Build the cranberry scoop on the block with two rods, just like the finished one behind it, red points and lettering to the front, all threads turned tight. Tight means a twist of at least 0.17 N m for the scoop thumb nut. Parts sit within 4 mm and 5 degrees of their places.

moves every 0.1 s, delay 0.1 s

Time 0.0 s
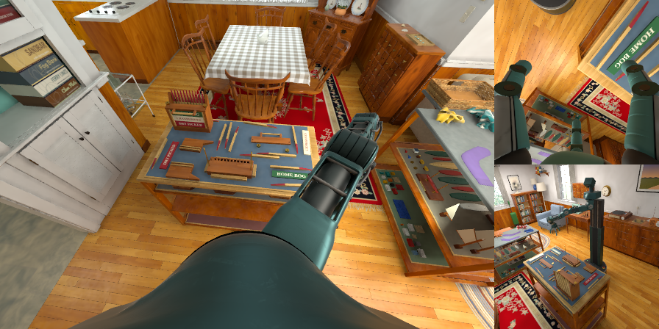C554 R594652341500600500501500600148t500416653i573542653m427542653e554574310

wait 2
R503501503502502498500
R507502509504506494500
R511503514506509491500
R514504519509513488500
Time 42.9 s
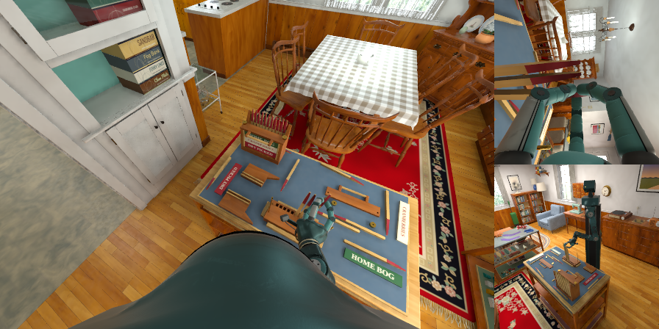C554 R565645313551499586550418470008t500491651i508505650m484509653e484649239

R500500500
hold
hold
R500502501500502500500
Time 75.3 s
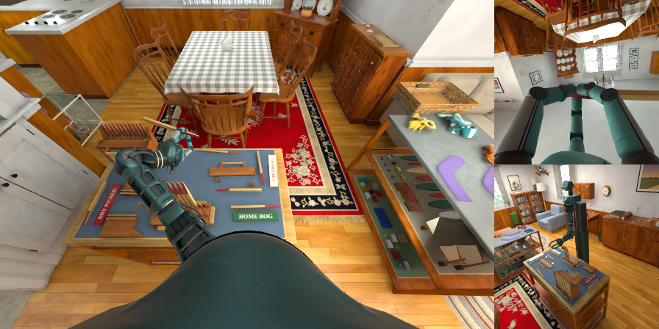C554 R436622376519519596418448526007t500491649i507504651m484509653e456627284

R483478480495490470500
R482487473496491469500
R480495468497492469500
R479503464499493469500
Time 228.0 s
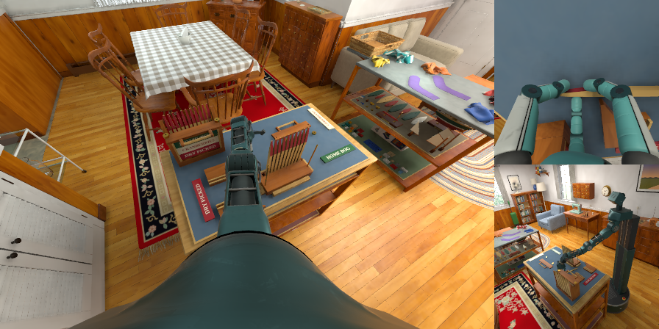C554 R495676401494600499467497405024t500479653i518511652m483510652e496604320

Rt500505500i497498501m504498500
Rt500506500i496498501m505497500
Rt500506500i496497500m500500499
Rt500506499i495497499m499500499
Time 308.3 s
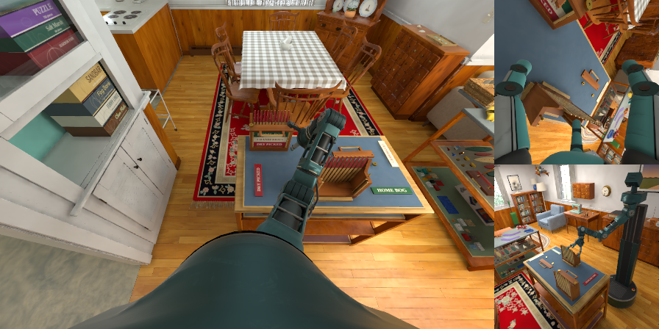C554 R569643388536573559581444520148t500416653i573542653m427542652e533616304

R482511514498472485500
R482513511497472486500
R482514508496472486500
R482514506495471487500
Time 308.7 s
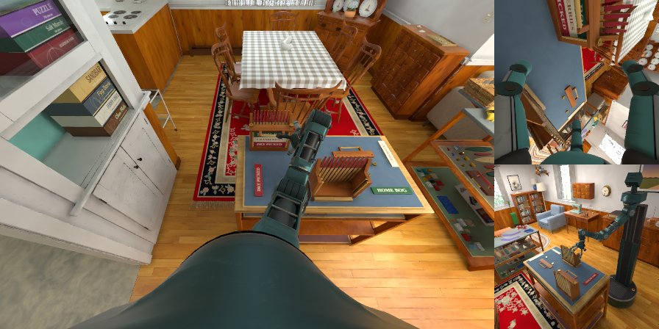C554 R561648393524569568551431552148t500416653i573542653m427542652e529617306

R481515504494471487500
R480514502493472487500
R480513500492472488500
R480512499491472488500
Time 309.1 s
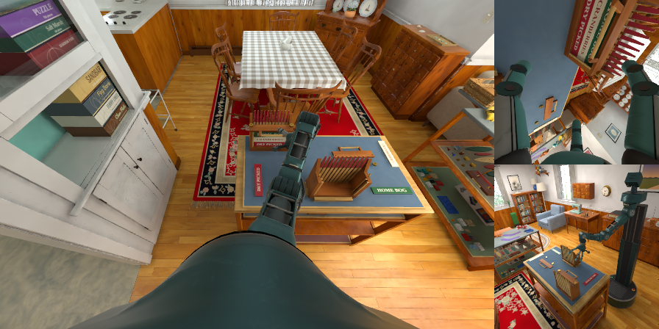C554 R552654394508573568511432572148t500416653i573542653m427542652e526616308

R479511498491472488500
R478510497490472488500
R477508495489472489500
R476507494489473489500
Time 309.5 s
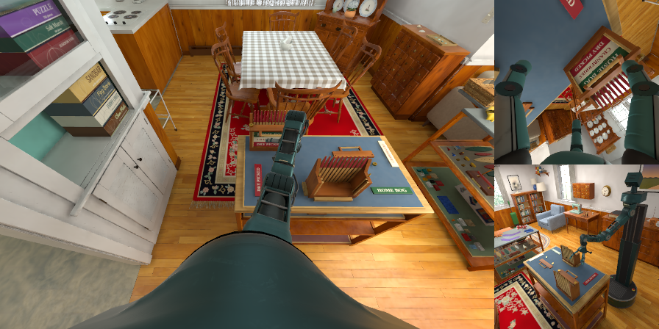C554 R542659392494582556467445577148t500416653i573542653m427542652e521614311

R476506492488473488500
R476505491487473488500
R476504491487473489500
R475504491487473489500
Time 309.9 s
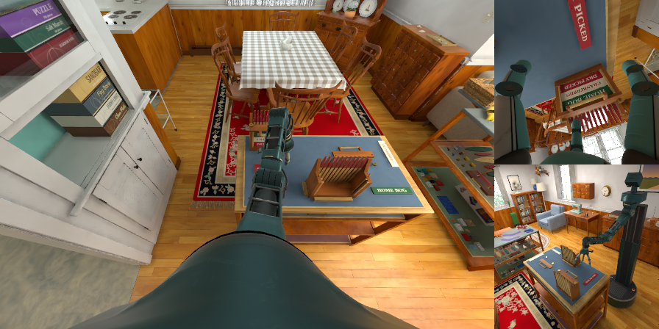C554 R532662388490593537430467564148t500416653i573542653m427542652e513613314

R475504491487474489500
R476504491487474489500
R476504491488473488500
R477505491488474489500
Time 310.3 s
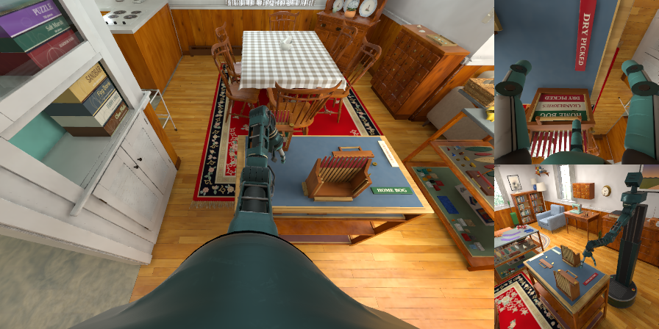C554 R521664383497599515406491534148t500416653i573542653m427542652e504613315

R479505492488476490500
R483503494490480491500
R487503496493485493500
R493502498496491496500
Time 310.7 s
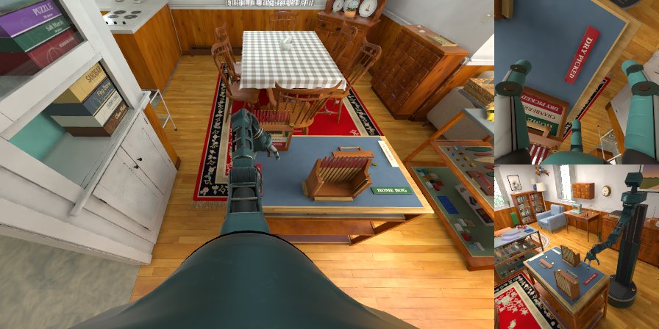C554 R514665380508600501400508504148t500416653i573542653m427542652e496613315

R497501499
hold
hold
hold
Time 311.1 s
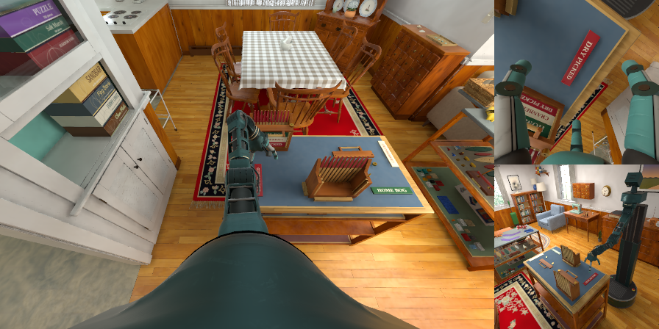C554 R513666380509600500400509501148t500416653i573542653m427542652e495613315

hold
hold
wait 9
R500503500e500505499
R500510500e500511499
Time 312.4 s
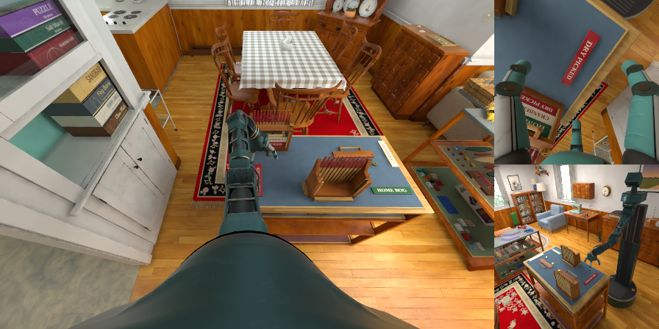C554 R513666380509600500400509501148t500416653i573542653m427542652e495614315

R500517500e500518499
R500522500e500522499
R500527500e500523499
R500528500e500522499
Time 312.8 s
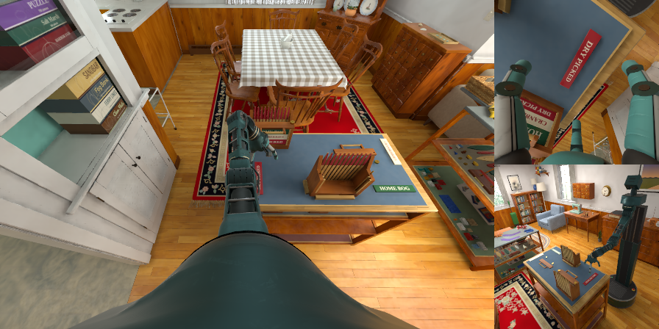C554 R513666380509600500400509501148t500416653i573542653m427542652e495615314

R500524500e500521500
R500520500e500521500
R500520500e500522500
R500522500e500522499
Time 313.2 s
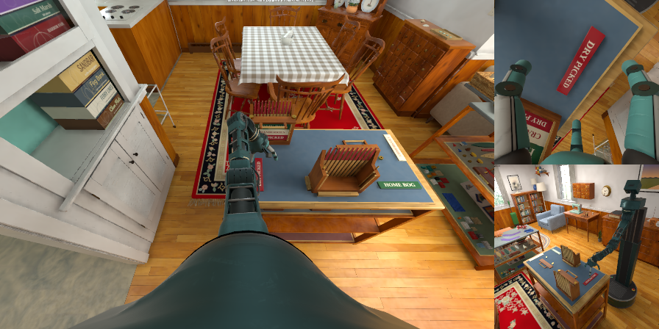C554 R513667380509600500400509501148t500416653i573542653m427542652e495615315

R500521500e500522499
R500521500e500522500
R500521500e500522500
R500518500e500522500
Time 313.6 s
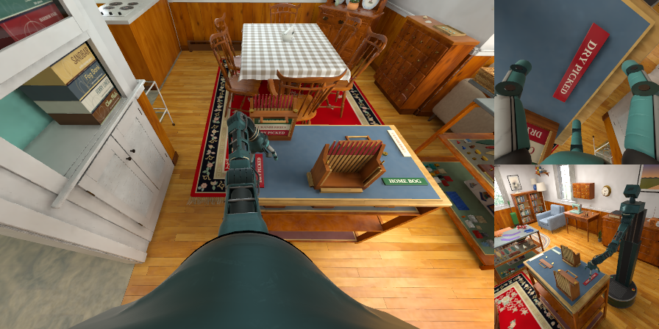C554 R513667380509600500400509501148t500416653i573542653m427542652e495615314

R500512500e500519500
hold
R500501500
hold
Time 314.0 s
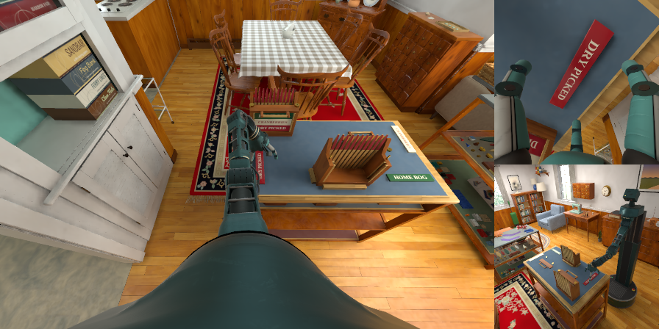C554 R513665380509600500400509501148t500416653i573542653m427542652e495613314

hold
hold
R500502500t500505500i496497500m505497500
Rt500511500i491495500m510495500
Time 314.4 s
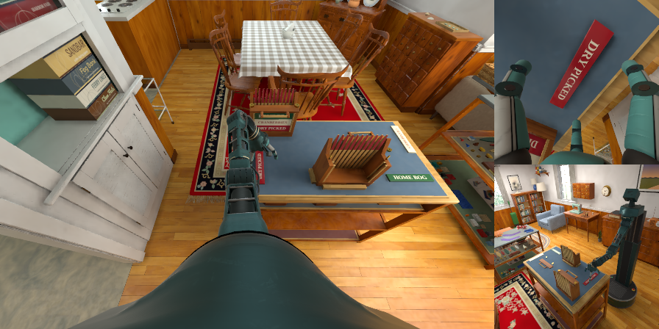C554 R513666380509600500400509501148t500417653i572542653m428541652e495614315

R500502500t500511500i490494500m510494500
R500503500t500509500i491495500m510494500
R500503500t500506500i491495500m510494500
R500503500t500505500i491495500m510494500
